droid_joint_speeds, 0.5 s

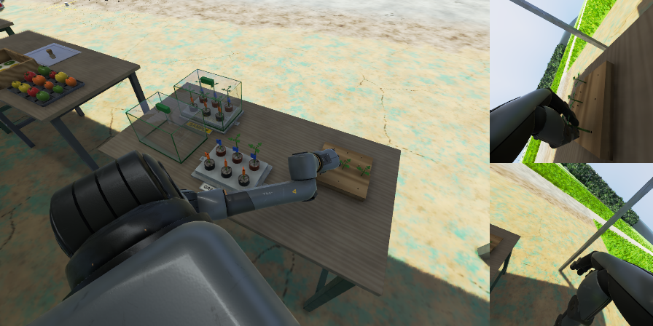R joints 60 93 -18 118 92 -93 44, 514 -304 1390, 0 0 -100, 100 0 0, 96, tips 17 -13 122, 29 106 123, 6 107 125, -18 107 121. L joints 6 28 -24 90 -11 -36 15, 635 283 889, 40 35 -85, -89 39 -26, 0, tips 17 -39 124, 24 -56 125, 6 -44 72, -13 -40 65. Torso joints 767. Base. Head 52 50. Camera 98 60 1517, 40 50 -77, 78 -62 0

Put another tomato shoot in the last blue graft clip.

[0.01, -0.01, 0.00, 0.00, 0.00, -0.01, 0.00, 0.00, 0.000, 0.000, 0.000, 0.000, 0.000, 0.000, 0.000, 0.000, 0.000, 0.000, 0.000, 0.000, -0.06, 0.28, 0.13, 0.30, 0.26, -0.20, -0.02, 1.00, 0.000, 0.000, 0.000, 0.000, 0.000, 0.000, 0.000, 0.000, 0.000, 0.000, 0.000, 0.000, -0.002, 0.000, 0.000, 0.000, 0.00, 0.00]
